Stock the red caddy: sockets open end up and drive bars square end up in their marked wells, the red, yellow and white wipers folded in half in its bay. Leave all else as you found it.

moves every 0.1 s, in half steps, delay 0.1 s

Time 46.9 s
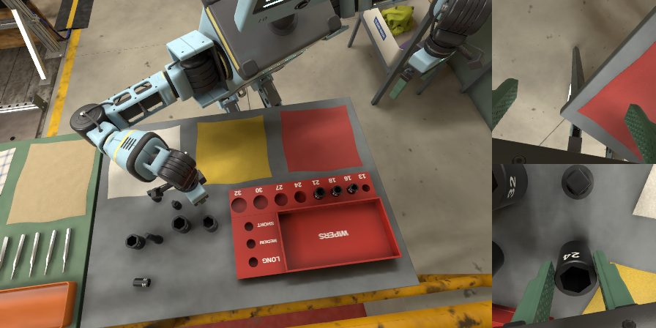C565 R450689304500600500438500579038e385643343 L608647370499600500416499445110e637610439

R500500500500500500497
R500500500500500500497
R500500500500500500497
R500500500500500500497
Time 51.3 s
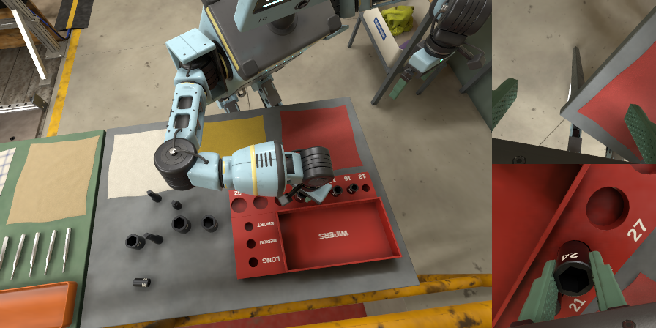C565 R530683300500600500421500561032e454629304 L608647370499600500416499445110e637610439

R500512502
R500512500
R500510500
R500504500
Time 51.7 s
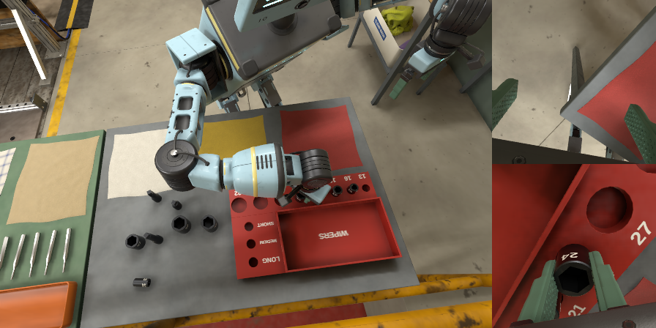C565 R530686300500600500421500561032e454630304 L608647370499600500416499445110e637610439

hold
hold
R500500500500500500514
hold
hold
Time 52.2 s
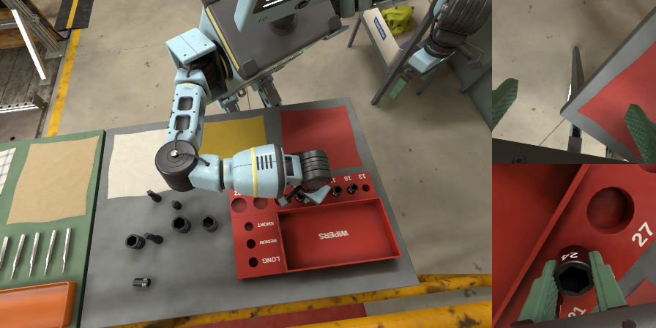C565 R530687300501600500421501561036e454631304 L608647370499600500416499445110e637610439

hold
R500500500
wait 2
R500482500
R500462500
R500448500
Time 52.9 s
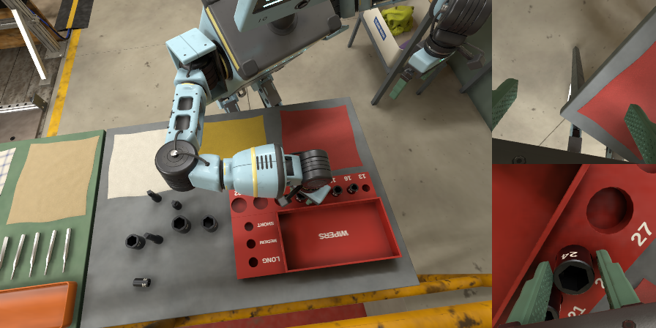C565 R530685300500600500421500561046e454630304 L608647370499600500416499445110e637610439

R496442499
R484444497
R467454492
R446470486500504500500
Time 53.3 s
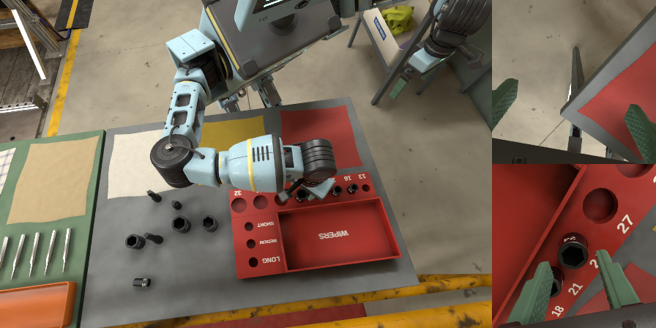C565 R529673300501600500421501561046e452625305 L608647370499600500416499445110e637610439

R428484481500510502500e435494509
R415490477500510500500e425498513
R407492475502510500500
R401492474500510500500
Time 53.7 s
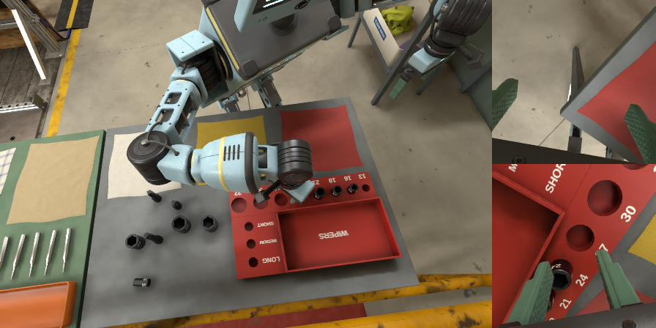C565 R514668296500600500424501565046e438624307 L608647370499600500416499445110e637610439

R401494474500510502500
R401492476500510502500
R403492476500510500500
R401492474500508500500
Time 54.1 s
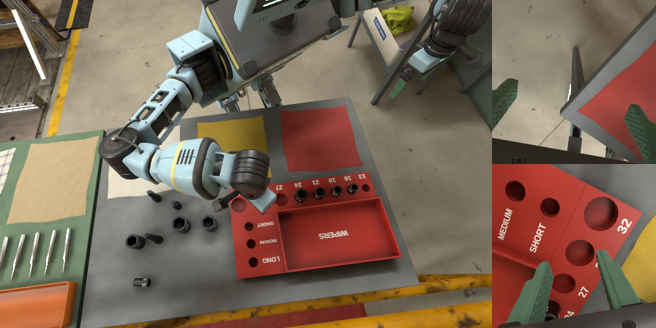C565 R492667291500600500430500571046e420628313 L608647370499600500416499445110e637610439

R401492474500508502500e438508538
R403492475500510502500
R403492475500510500500
R401492474500510500500
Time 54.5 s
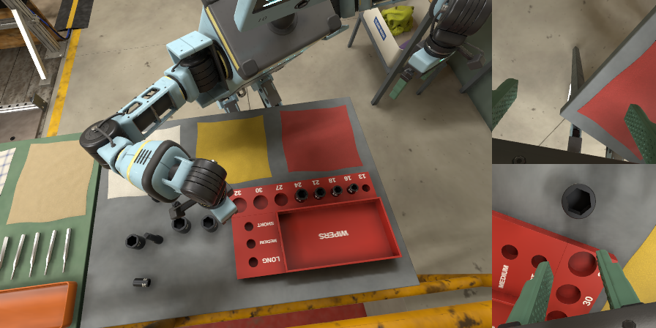C565 R470665285500600500435500576046e405631321 L608647370499600500416499445110e637610439

R401494474500510502500
R401496474
R403498475
R403498475500500500500
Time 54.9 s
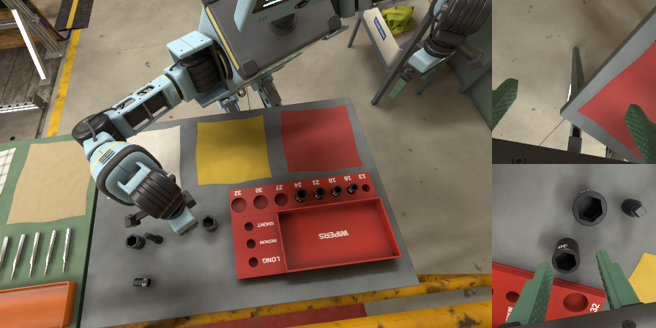C565 R445664279500600500440500580046e394636331 L608647370499600500416499445110e637610439

R401498474
R401500474
R401500474
R403502476
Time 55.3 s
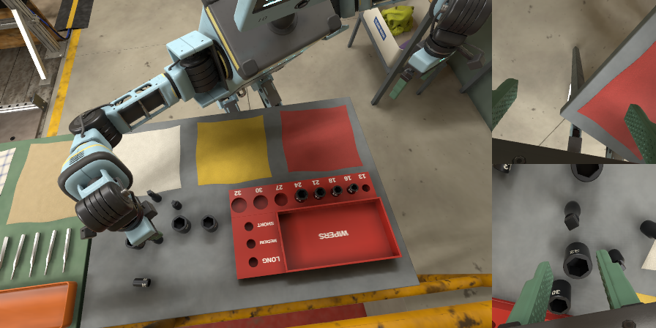C565 R425663274500600500440500580046e390638335 L608647370499600500416499445110e637610439

R410506478
R432524482
R459540489
R483542495
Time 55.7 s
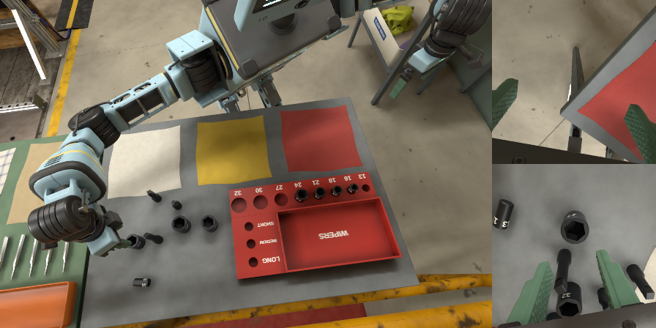C565 R406666270500600501440500580046e388639338 L608647370499600500416499445110e637610439

R496534497
R502520500
R502506500
hold
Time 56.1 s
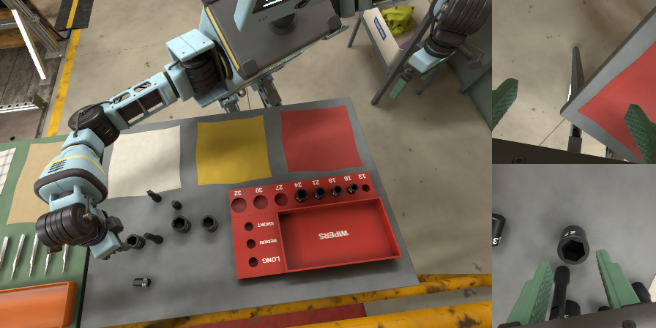C565 R404673269500600500440500580046e386640340 L608647370499600500416499445110e637610439

hold
R502514498500502500510
R502530498498504500500
R502538500
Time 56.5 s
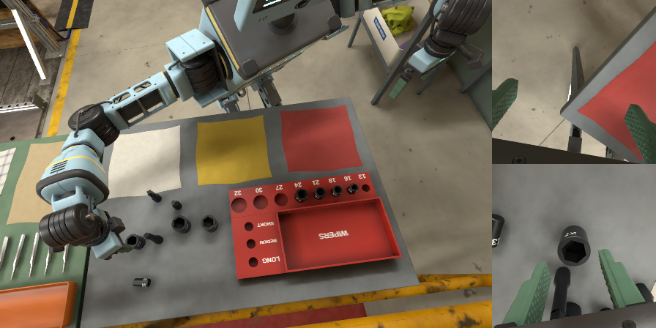C565 R404675269500600500440500580056e386640340 L608647370499600500416499445110e637610439

R502536500500502498500
R502536500500502498500
R500536500
R500534500
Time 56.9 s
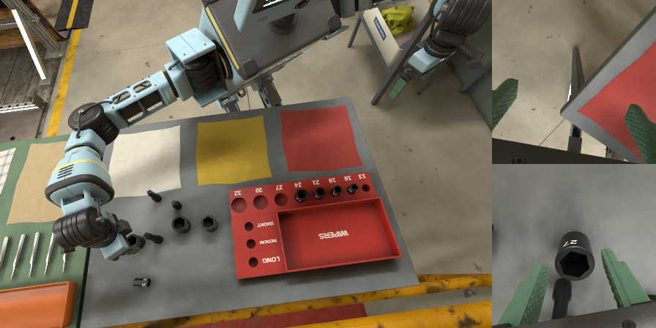C565 R405683269500600500442500581056e385641342 L608647370499600500416499445110e637610439

R500528500
R500516500
hold
hold
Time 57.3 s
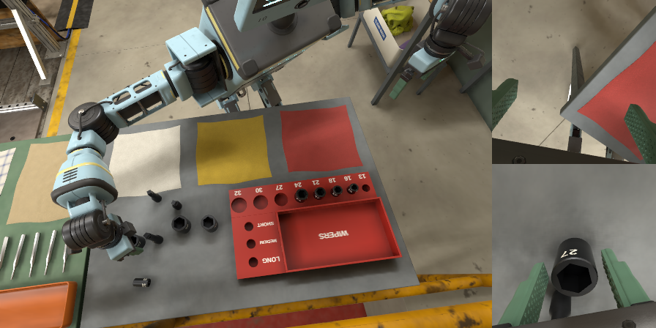C565 R405688269500600500442500581056e385641343 L608647370499600500416499445110e637610439

R500500500500500500497
hold
R500500500500500500497
hold
R500500500500500500497
